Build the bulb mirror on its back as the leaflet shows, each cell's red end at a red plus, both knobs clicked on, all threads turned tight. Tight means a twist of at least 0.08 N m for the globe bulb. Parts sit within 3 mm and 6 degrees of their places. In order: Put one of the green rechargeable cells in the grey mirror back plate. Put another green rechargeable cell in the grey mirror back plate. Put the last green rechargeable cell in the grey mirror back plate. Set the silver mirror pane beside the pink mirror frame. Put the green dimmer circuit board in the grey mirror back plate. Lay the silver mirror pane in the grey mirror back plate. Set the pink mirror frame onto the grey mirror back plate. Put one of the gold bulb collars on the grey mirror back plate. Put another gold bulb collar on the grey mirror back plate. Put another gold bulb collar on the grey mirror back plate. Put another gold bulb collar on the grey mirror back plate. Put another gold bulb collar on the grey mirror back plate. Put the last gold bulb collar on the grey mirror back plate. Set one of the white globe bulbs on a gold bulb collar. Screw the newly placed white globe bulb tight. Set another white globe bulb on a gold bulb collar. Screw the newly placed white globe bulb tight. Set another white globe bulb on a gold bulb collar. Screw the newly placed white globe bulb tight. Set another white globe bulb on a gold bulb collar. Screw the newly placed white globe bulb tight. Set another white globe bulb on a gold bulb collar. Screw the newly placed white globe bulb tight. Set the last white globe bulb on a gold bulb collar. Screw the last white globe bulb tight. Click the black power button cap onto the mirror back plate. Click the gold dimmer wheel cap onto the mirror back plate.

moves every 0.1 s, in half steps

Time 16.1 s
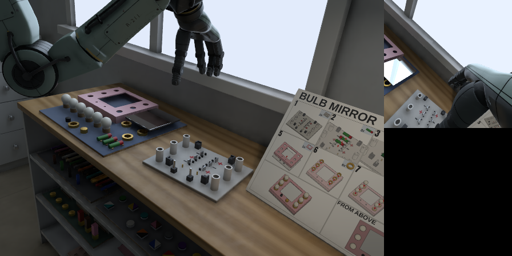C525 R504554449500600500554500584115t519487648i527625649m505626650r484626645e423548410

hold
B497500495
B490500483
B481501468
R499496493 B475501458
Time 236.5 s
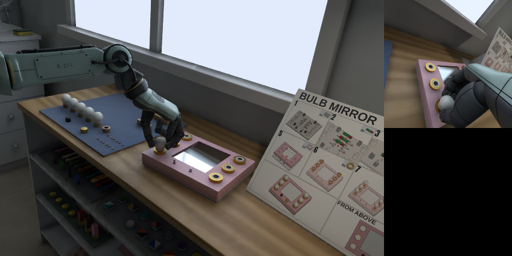C525 R486606450499600500600501506026t515533648i531577650m508578650r487551567e386543394

R500498500500552500500t508515497
R500496500500556500500
R500496500500562500500
R502496501500560500500t510515497i498491498
R502496501497538500500
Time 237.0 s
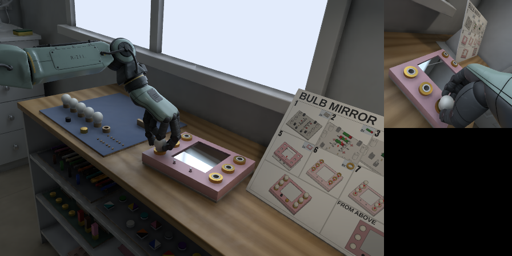C525 R486606450500600500590500456026t516533649i531577650m508578650r487551567e393542401

hold
hold
Rt508512497i499494498m500495498
Rt502504499i500498499m500498499
Rt499500500i500501500m500501500
Rt500499500
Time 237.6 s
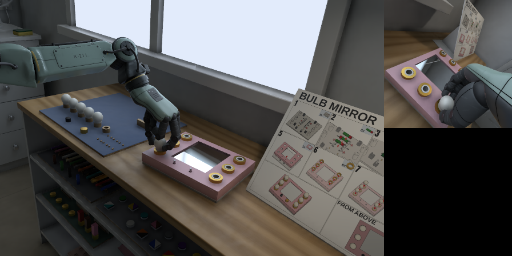C525 R486606450500600499589500454029t516531649i532578650m508579650r487551567e395542402

Rm500501500
Rt501500500i500501500m500501500
Rt501498500i500503500m500503500
Rt501495500i499508500m500506500r500499504
Rt503495500r500497507
Rt502498500i500504500m500503500r500498509
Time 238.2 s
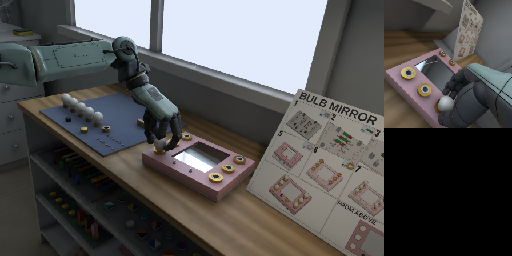C525 R486605450500600499588500453040t517526649i531585650m508585650r487550571e395542402

Ri500501500r500499507
Rt501501500r500500505
R498500499500496500500
R498500499500474500500r500500502
R500500500502448501500
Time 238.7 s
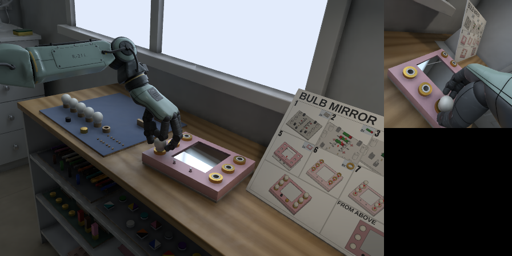C525 R486606450500600499592500461041t519526649i531586650m508586650r487549579e393542400

R500500500502438501500
R498488499501454498500
R500470500501480498500
R494458508501490498500t500497500i500503500m500503500
R481454518500484500500i500504500m500504500
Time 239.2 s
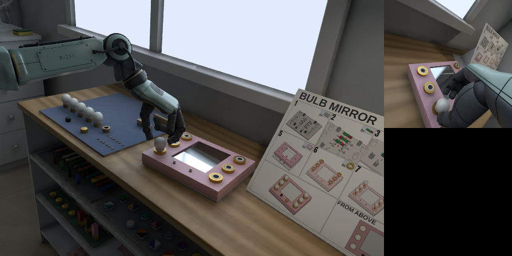C525 R486600451500600500600500495042t519526649i531586650m508586650r487549580e388543395

R463460529500476500500t500497500
R452470541500470500500
R443480549502466501500
R442488553502464501500
R440494552500464503500
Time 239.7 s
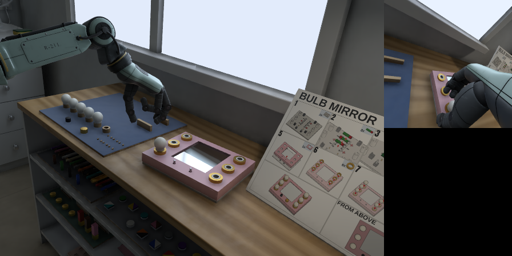C525 R472592462501600499597500524048t519523649i531590650m508590650r487549580e383543391

R440496552500464503500
R440498552502466501500
R440502552502466501500
R440506552502464501500
R440508552502464501500
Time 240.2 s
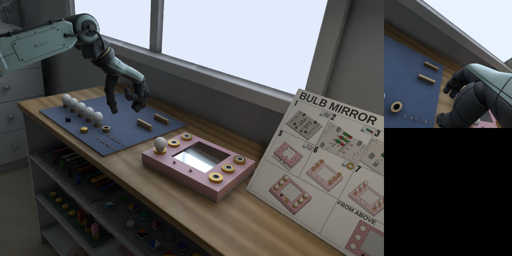C525 R455592477501600499583500555048t519523649i531590650m508590650r487549580e381543388

R440510552502464501500
R440512552502464501500
R441516550500466503500
R441520550500466503500
R447524547503468503500
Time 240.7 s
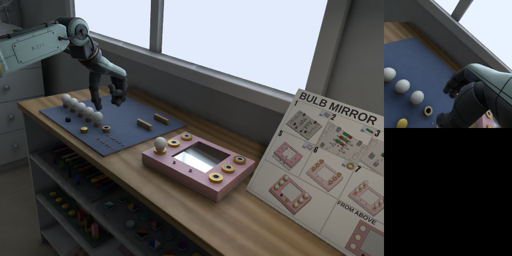C525 R439596491501600499560501580048t519523649i531590650m508590650r487549580e382543390

R454526540503472503500
R470518527502480501500
hold
R499502502
hold
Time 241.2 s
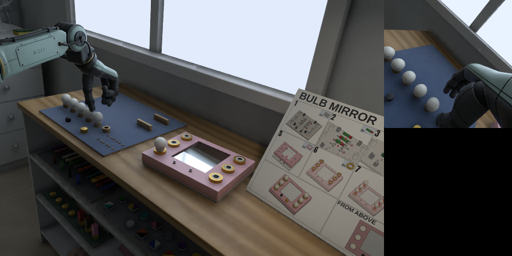C525 R432599497500600500548500588048t519523649i531590650m508590650r487549580e383543391

hold
R493510505
R486526514
R485538516
R488546511
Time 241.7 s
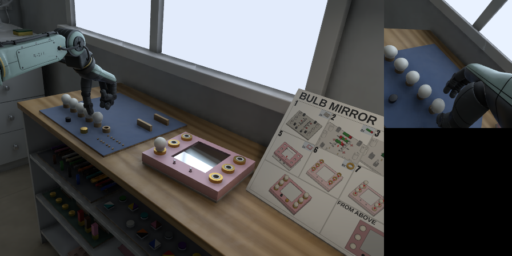C525 R429605499500600500548500588048t519523649i531590650m508590650r487549580e384543392

R495542506
R499532502
R500518500
hold
hold
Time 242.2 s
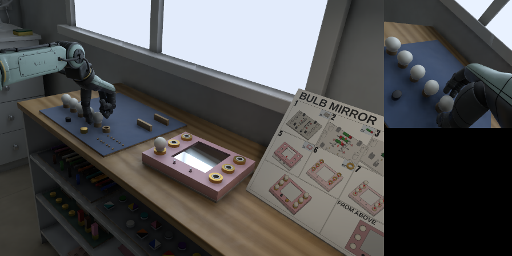C525 R429612500500600500548500588048t519523649i531590650m508590650r487549580e384543393

Rt500504500i500497500m500498500
Rt500507500i500494500m500495500
Rm500495500
Rt500506500i500494500m500495500
Rt500505500i500494500m500495500
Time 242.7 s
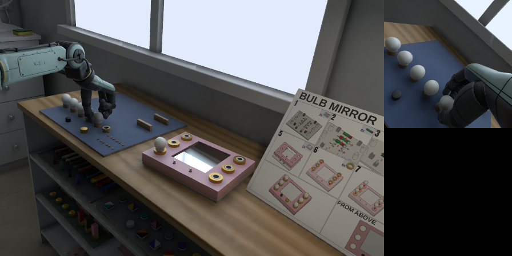C525 R429612500500600500548500588033t519531649i531582650m508584650r487549580e384543393

Rt500505500i500494500m500495500
Rt500505500i500494500m500495500
Rt500500499i500499500m500495500
Rt501505498i500497499m500498499
Rt501511497i499495498m500497498r500500497
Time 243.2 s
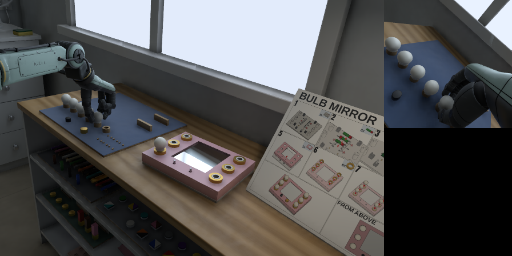C525 R429612500500600500548500588028t519532649i531578650m508579650r487549580e384543393

Rt501515497i499494498m500496498r500500496
Rt501511498i499495499m500497499
Rr500500497
Rm499496499r500500497
Rm499495498r500500497
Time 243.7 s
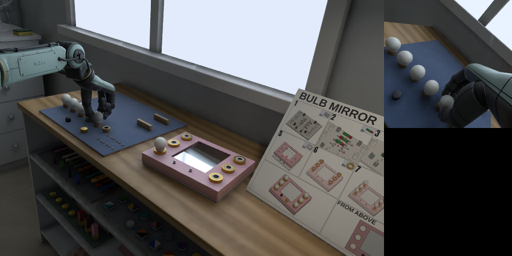C525 R429612500500600500548500588027t519534649i531579650m508580650r487549574e384543393

Rt501511497i499494498r500501497
Rr500501497
R500496500r500501497
R500482500t501512497r500501497
R503466497500498500500
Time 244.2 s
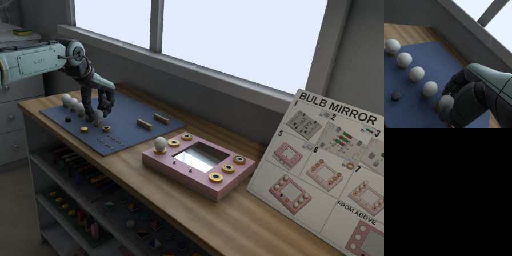C525 R429609500500600500547500588026t519534648i531578650m508580649r487550569e384543393

R511450493500494500500i499493498r500501498
R522442482500488500500
R543444466499482502500t501513497m500495498
R562450449499478502500t501514497m500494498
R572458440500478500500
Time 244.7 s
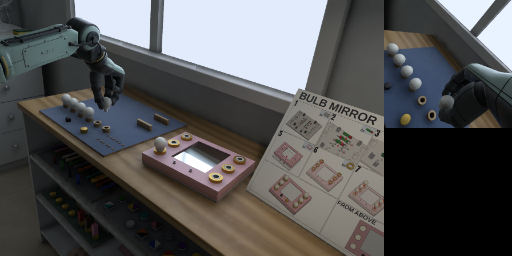C525 R440594491500600500533500594026t519534648i531578650m508579649r487551568e384543392

R577468436500476500500
R581476435497476500500
R583480433497476500500
R584484431497476500500
R587488431497476500500
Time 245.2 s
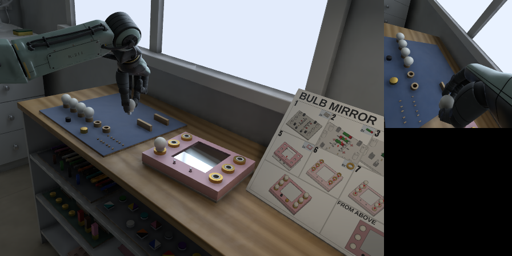C525 R462588472500600500510500599026t519534649i531578650m508579649r487551568e390543396

R585492430497474500500
R586494428497474500500
R585496430499476502500
R587498431500476500500
R585500430498476499500
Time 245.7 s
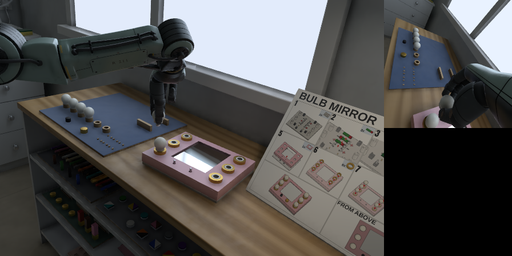C525 R486587453500600501486499599026t519534649i531578650m508579649r487551568e411539400

R585502430497476500500
R585504430497476500500
R583506433497476500500
R572508440498478499500
R563510448498482499500
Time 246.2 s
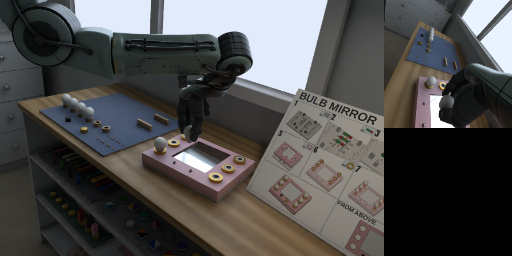C525 R508589434499600501464499593026t519534649i531578650m508579649r487551568e437528398

R555512454498484499500
R549510462498486499500
R543510466498488499500
R529508474498492499500
R510502490498496499500
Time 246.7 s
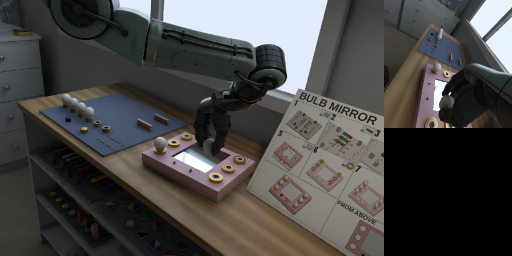C525 R519592425499600500454499589026t519534649i531578650m508579649r487551568e455514395

hold
hold
R499500502
hold
hold
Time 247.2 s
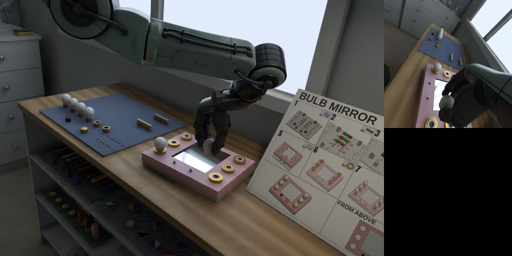C525 R519592425500600500453500588026t519534649i531578650m508579649r487551568e455514396

R500498500
Re494518501
Re493532499
Re493538499
Re493538499
